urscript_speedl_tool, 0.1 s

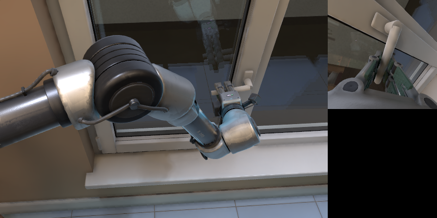R 191 683 677, 0 33 95, 18 93 -32, 16. Camera 1434, 0 75 66, 100 0 0

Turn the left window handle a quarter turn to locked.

speedl(in_tool([0.005, 0.056, 0.018, 0.00, 0.30, -0.74]), a=5)
rq_move(255)
